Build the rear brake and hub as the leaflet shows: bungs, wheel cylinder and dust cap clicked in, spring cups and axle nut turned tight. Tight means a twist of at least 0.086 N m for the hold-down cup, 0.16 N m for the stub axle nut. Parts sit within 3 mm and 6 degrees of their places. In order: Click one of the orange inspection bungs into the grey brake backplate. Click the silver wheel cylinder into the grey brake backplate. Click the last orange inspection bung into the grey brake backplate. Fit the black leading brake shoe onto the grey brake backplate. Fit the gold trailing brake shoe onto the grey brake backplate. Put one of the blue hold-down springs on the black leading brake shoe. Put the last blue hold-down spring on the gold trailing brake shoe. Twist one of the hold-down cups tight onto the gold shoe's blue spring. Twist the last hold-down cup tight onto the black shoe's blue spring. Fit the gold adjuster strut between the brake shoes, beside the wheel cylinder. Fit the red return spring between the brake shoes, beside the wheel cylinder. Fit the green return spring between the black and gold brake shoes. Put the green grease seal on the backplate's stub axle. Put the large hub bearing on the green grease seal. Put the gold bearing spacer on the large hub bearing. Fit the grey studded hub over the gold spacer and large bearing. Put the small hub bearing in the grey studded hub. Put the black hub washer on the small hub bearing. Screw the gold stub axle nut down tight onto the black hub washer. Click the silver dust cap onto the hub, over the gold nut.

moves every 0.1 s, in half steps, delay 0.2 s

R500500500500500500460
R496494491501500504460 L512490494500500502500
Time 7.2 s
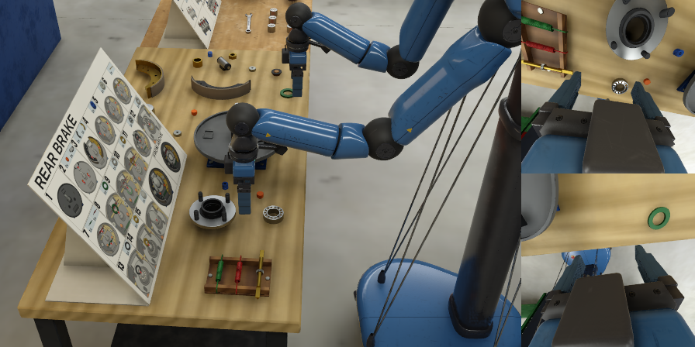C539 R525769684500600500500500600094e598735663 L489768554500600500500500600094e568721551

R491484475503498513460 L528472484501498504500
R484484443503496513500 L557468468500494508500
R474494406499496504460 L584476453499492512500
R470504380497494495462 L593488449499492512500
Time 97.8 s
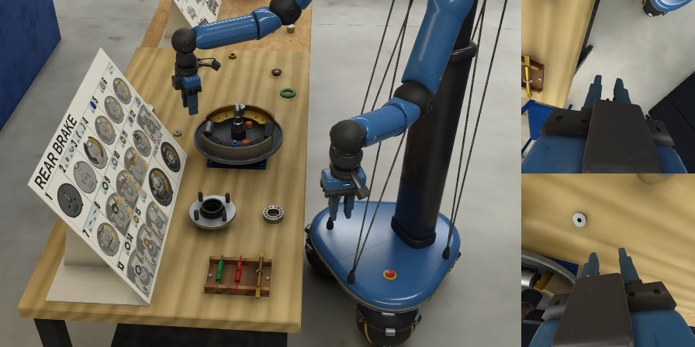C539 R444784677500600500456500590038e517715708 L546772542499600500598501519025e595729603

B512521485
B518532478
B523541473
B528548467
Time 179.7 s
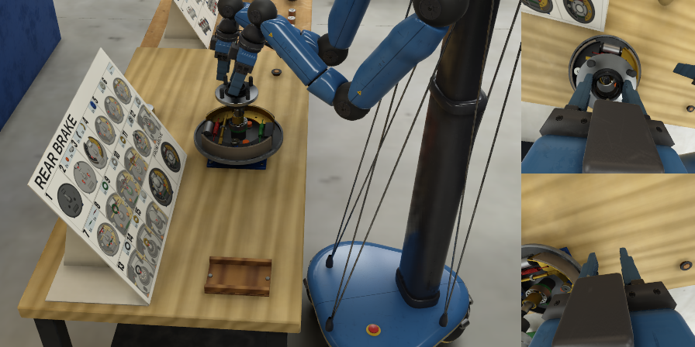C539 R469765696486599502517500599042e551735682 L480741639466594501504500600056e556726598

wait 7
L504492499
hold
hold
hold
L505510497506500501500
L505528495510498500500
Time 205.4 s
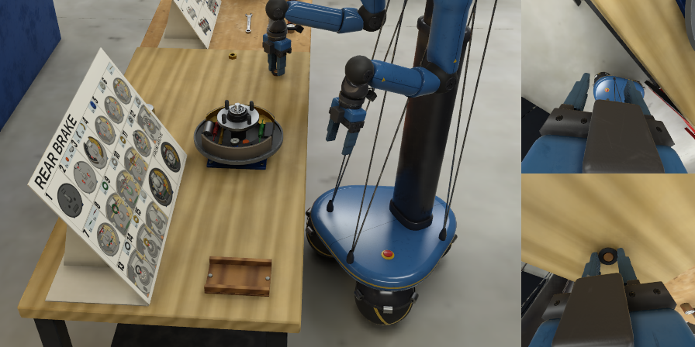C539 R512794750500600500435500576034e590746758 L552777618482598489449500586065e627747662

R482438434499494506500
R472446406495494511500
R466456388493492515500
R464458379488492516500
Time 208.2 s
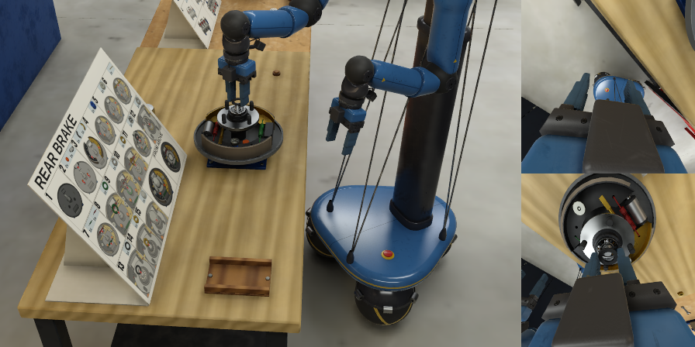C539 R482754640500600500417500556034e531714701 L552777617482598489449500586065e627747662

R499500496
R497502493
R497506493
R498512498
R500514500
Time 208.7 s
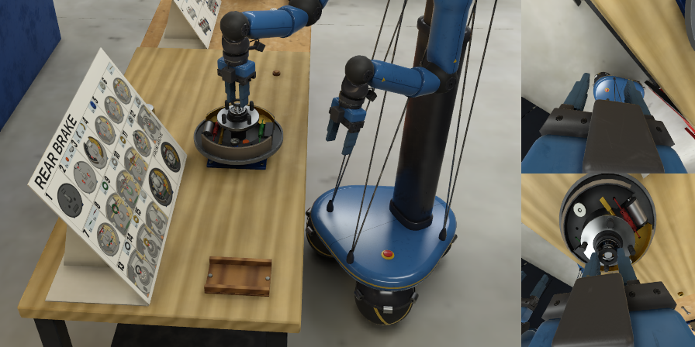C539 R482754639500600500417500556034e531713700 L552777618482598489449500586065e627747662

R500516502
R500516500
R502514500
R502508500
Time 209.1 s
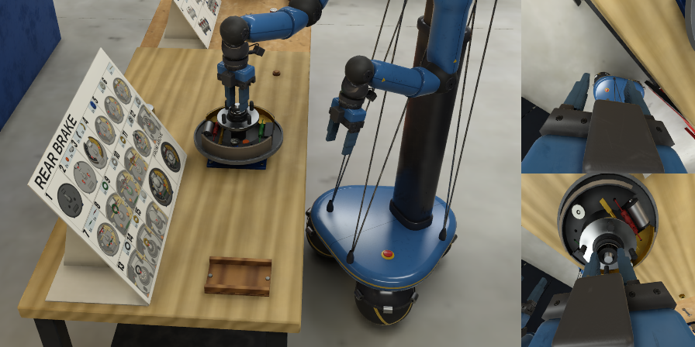C539 R482757639500600500417500556034e531713701 L552777618482598489449500586065e627747662

hold
hold
R500500500500500500510
hold
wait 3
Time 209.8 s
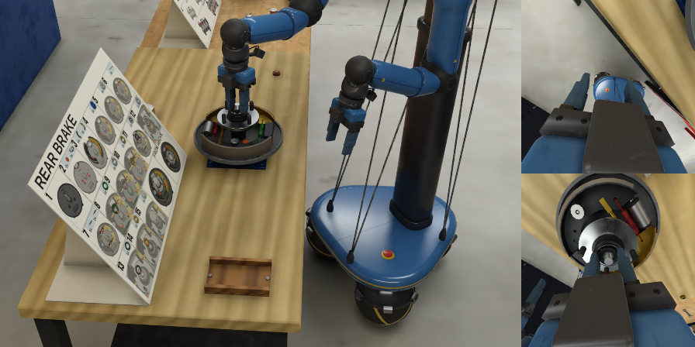C539 R482759639500600500417500556034e531714701 L552777618482598489449500586065e627747662

hold
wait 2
R500484500
R499468504
R496460526497498503500
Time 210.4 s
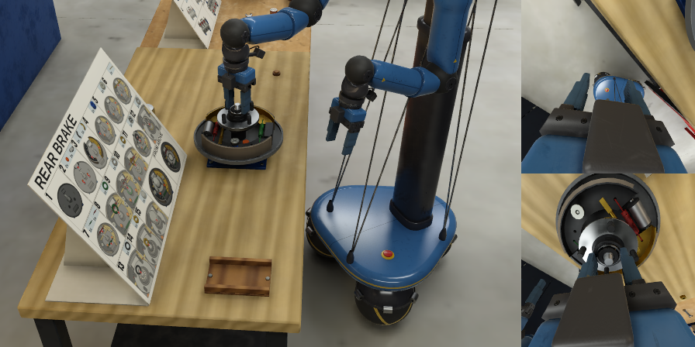C539 R482759639500600500417500556044e531714701 L552777618482598489449500586065e627747662

R494464554492494506500
R491488586487492511500
R489512610486490517500
R489526623490488516500
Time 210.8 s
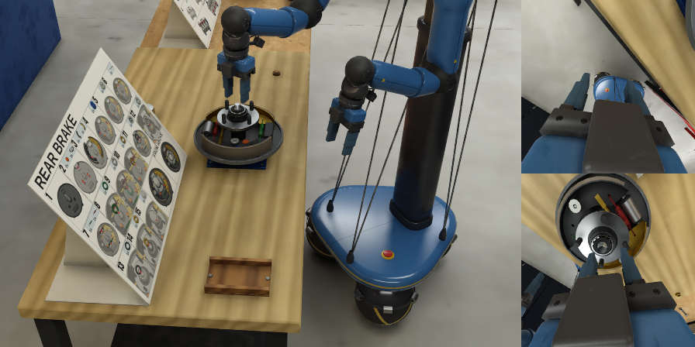C539 R481751645498600497416500555044e532718705 L552777617482598490449500586065e627747662

R488530624495488511500
R488532624500490508500
R490534625505490505500
R490534625507490504500
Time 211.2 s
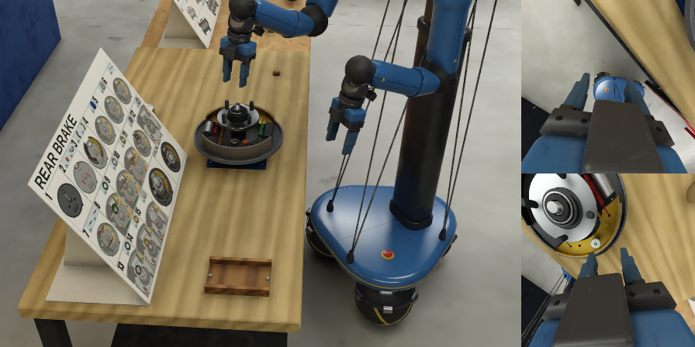C539 R479755670487598488412495548044e539734724 L552776618482598489449500586065e627747662

R490532625507490504500
R492532625508490502500
R492532627508490500500
R492532627509490498500
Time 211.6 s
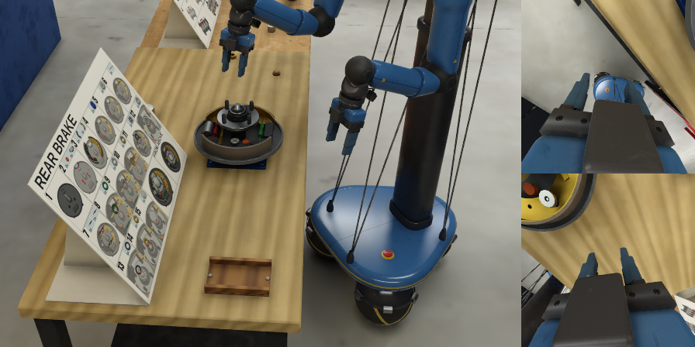C539 R476762697485598490409490541044e547741739 L552777617482598490449500586065e627747662

R492532627512490494500
R494534626510490492500
R494534626508490492500
R494532628508490490500
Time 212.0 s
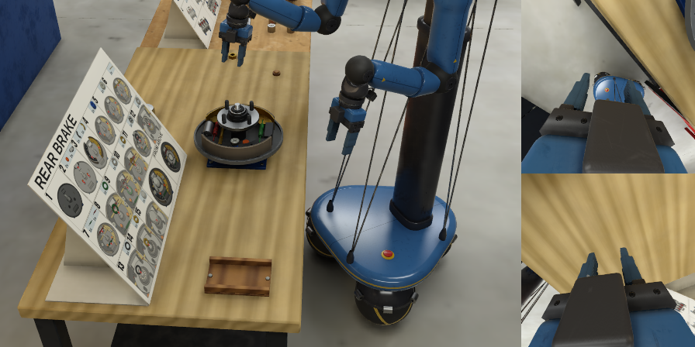C539 R475769725487599495406489533044e552744749 L552776618482598489449500586065e627747662

R494532626507488487500
R495532622505488487500
R496530618502490490500
R493528603501492494500
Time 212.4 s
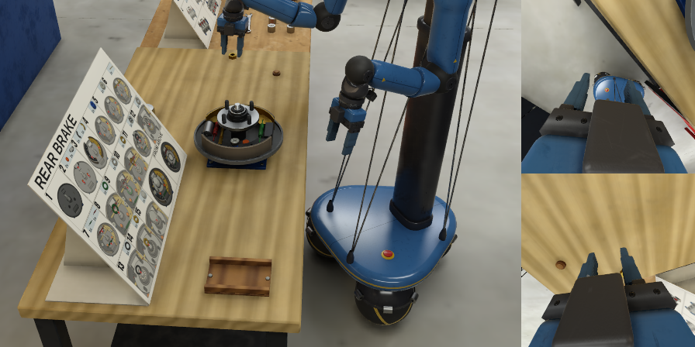C539 R473776752495600499403496525044e552744755 L552777618482598489449500586065e627747662

R495526585502494498500
R497526561502494500500
R498526536
R498520518
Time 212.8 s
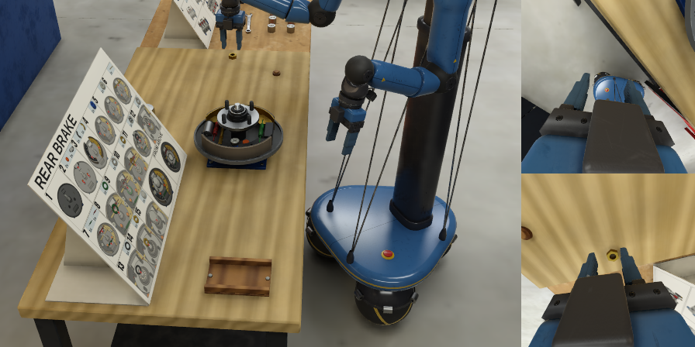C539 R472783774500600499402500519044e549743761 L552777618482598489449500586065e627747662

R498512508502500500500
R500506502
hold
hold
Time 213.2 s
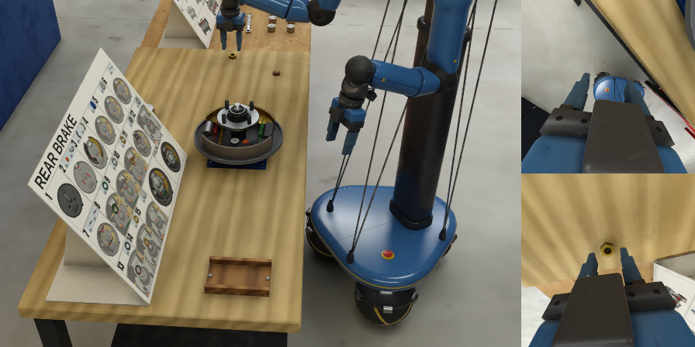C539 R472787780500600500401500517044e548743762 L552777618482598489449500586065e627747662

hold
R502518500500490500500
R504536501500482500500
R504538501500486500500
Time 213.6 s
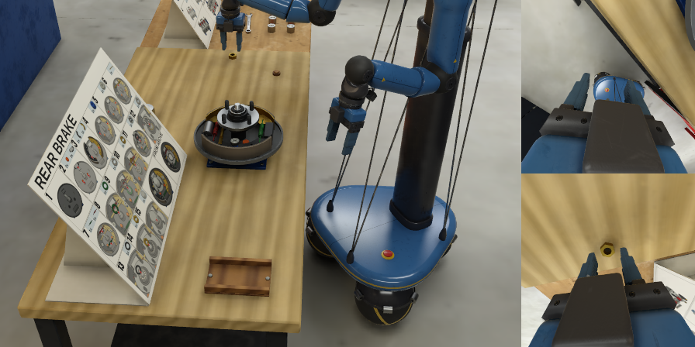C539 R472788780500600500401500516044e549743762 L552777618482598489449500586065e627747662

R502528500
R500516500
hold
hold
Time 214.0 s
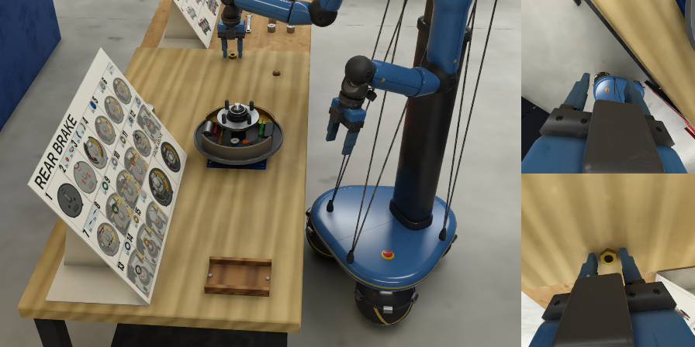C539 R473795780500600500400500508044e550744762 L552777618482598489449500586065e627747662

hold
R502500500500500500460
R502500500500500500460
R500500500500500500460
hold
R500498500500500500463
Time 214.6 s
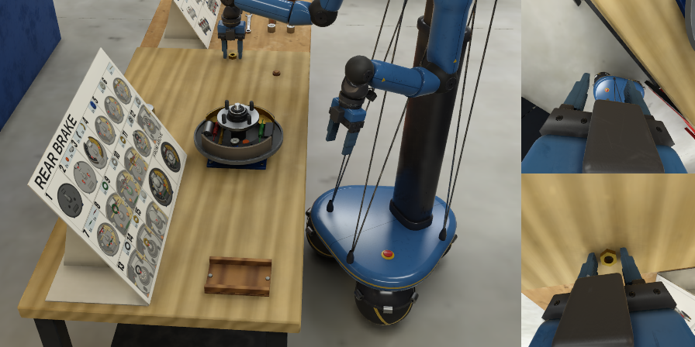C539 R473795780500600500400500508043e550744762 L552777618482598489449500586065e627747662

hold
hold
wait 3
R500488500
R501474496500498500500
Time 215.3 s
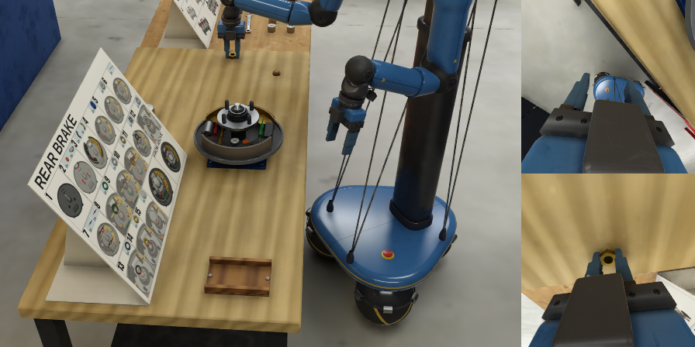C539 R473795780500600500400500508026e550744762 L552777618482598489449500586065e627747662

R501458469500490500500
R504446437500480500500
R507450407500472500500
R509458387500464500500
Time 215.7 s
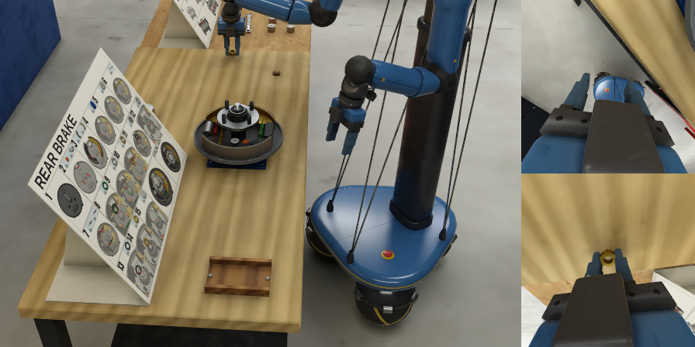C539 R473790777500600500400500505026e550744761 L552776618482598489449500586065e627747662

R507462379500460502500
R505464376499460506500
R505466376498460510500
R505464376495460511500
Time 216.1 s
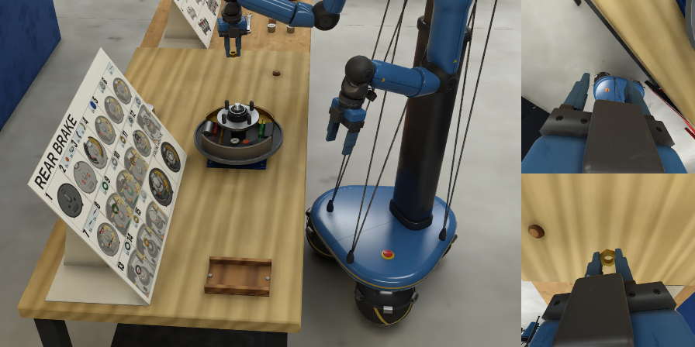C539 R474780754499600501402499479026e551744756 L552777617482598489449500586065e627747662

R505464376495460511500
R506462374495460511500
R504462374496462509500
R504464374496460507500
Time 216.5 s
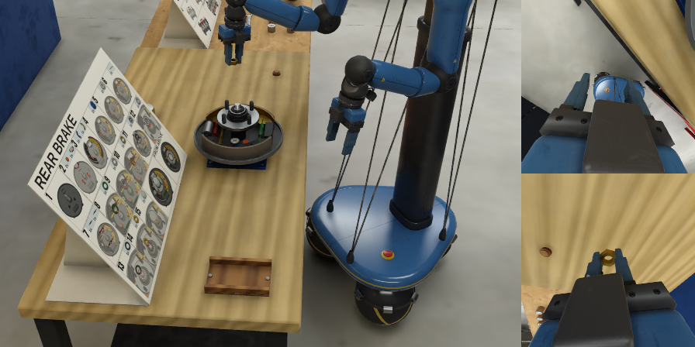C539 R475773727491600498413491451026e552744749 L552776618482598489449500586065e627747662

R506464374497460505500
R508462375497460505500
R508462375499460504500
R508462375500460502500
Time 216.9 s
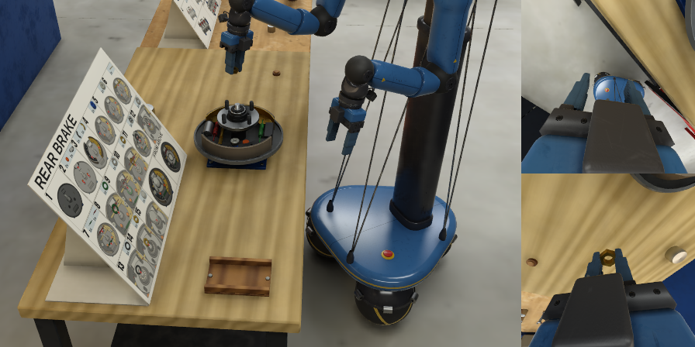C539 R477765700487599493432486428026e547741740 L552777618482598489449500586065e627747662

R508462375502460500500
R509464377504462499500
R508464381507462495500
R510466385508462494500
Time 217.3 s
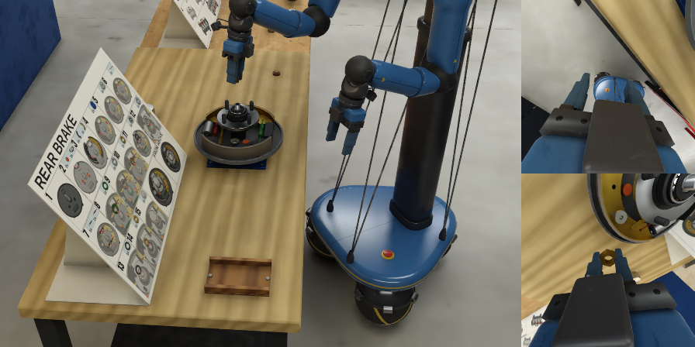C539 R479757672488599490457486411026e540734725 L552777618482598489449500586065e627747662

R510474400513466489500
R510486418515472487500
R506502444510482492500
R501516467503490497500
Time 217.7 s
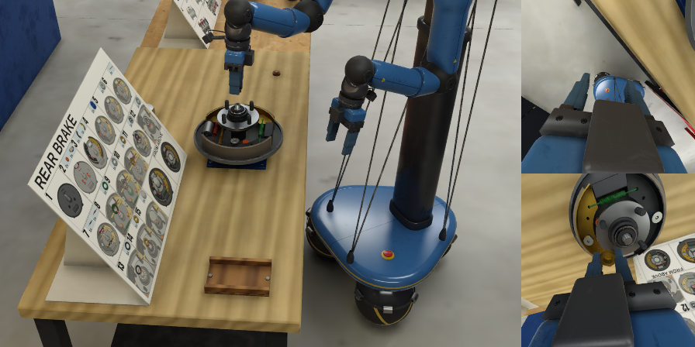C539 R481750648496600496483495402026e532720707 L552777618482598489449500586065e627747662

R501518488
R500510498
R500506502
hold
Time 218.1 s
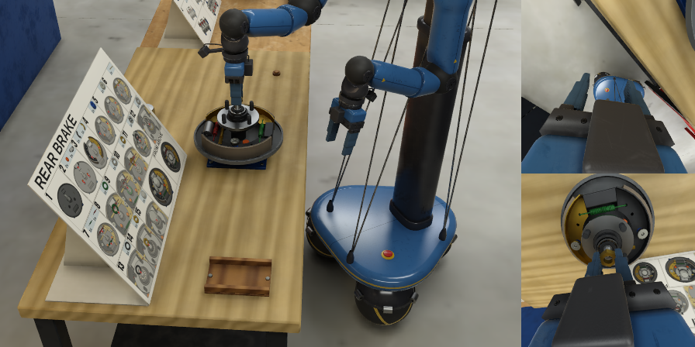C539 R482752639500600500492500400026e530712700 L552777617482598489449500586065e627747662

hold
hold
hold
hold
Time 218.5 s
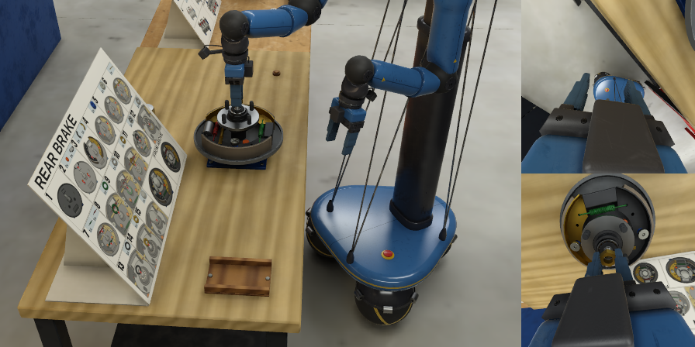C539 R482753639500600500492500400026e530712700 L552777618482598489449500586065e627747662

hold
R500498500500498500500
R500500500
R500502500
R500506500
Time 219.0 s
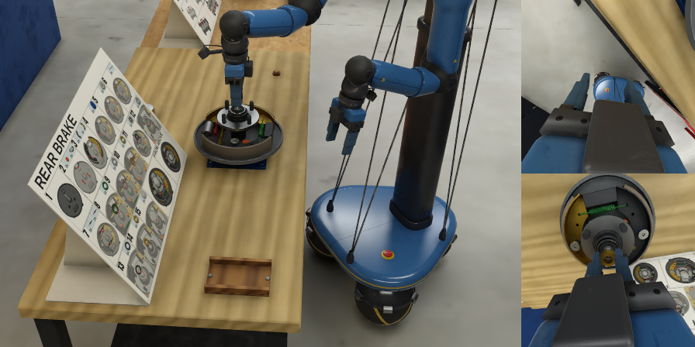C539 R482753639500600500493500400026e530712700 L552777618482598489449500586065e627747662

R500512500
R502516502
hold
R500504500
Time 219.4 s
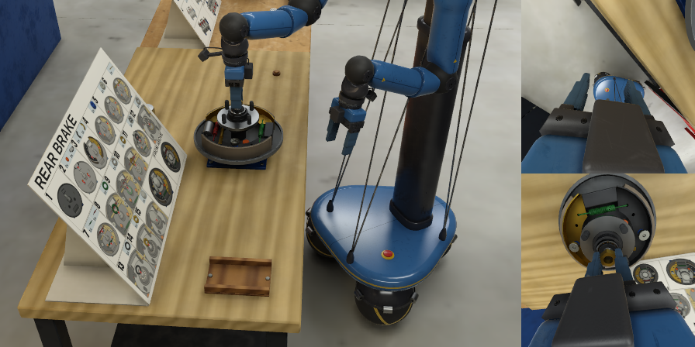C539 R482755639501600500493500400026e530712700 L552777618482598489449500586065e627747662

hold
hold
R498500500500548500500
R500500500500596500500
R500502502500612500500
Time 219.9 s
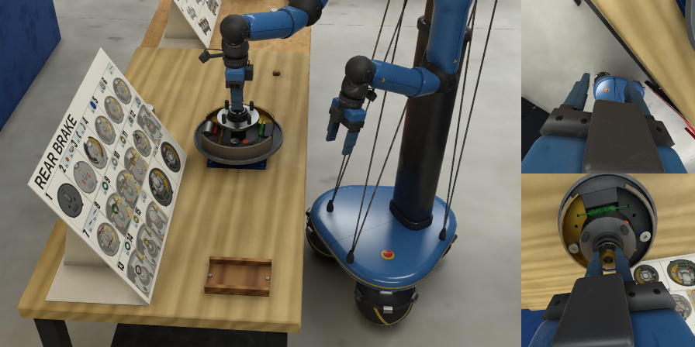C539 R482756639500600500493500400026e531713700 L552777618482598489449500586065e627747662

R500500502500612500500
R500500502500612500500
R500500500500612500500
R500500500500612500500
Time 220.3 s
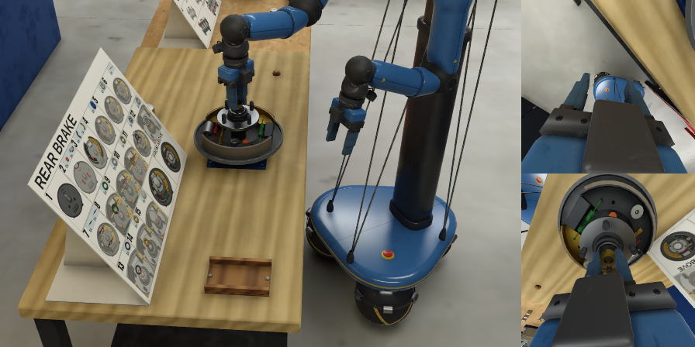C539 R482756639500600500425500434026e531713701 L552777617482598489449500586065e627747662

R500500500500612500500
R500500500500612500500
R500500500500612500500
R500500500500612500500
